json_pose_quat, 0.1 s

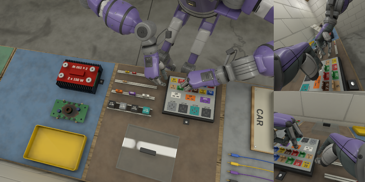R 478 102 64, -10 47 -87, 97 25 2, 5, tips 14 32 124, 16 61 126, 7 43 68, -10 41 60. L 457 190 81, 14 -32 -94, -61 72 -34, 0, tips 21 -44 81, 17 -47 124, 6 -43 74, -10 -40 66. Base. Camera 800 256 827, -27 -28 -92, -54 84 -9
{"right": {"position": [0.478, 0.102, 0.064], "rotation": [0.192, -0.592, -0.766, -0.161], "gripper": 0.005, "thumb": [0.014, 0.032, 0.124], "index": [0.016, 0.061, 0.126], "middle": [0.007, 0.043, 0.068], "ring": [-0.010, 0.041, 0.060]}, "left": {"position": [0.457, 0.190, 0.081], "rotation": [0.015, -0.331, 0.927, -0.178], "gripper": 0.000, "thumb": [0.021, -0.044, 0.081], "index": [0.017, -0.047, 0.124], "middle": [0.006, -0.043, 0.074], "ring": [-0.010, -0.040, 0.066]}, "base": [0.000, 0.000, 0.000]}

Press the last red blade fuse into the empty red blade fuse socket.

{"right": {"position": [0.484, 0.047, 0.063], "rotation": [0.187, -0.591, -0.767, -0.166], "index": [0.015, 0.062, 0.126], "middle": [0.007, 0.043, 0.071], "ring": [-0.010, 0.040, 0.065]}, "left": {"position": [0.449, 0.191, 0.086]}}
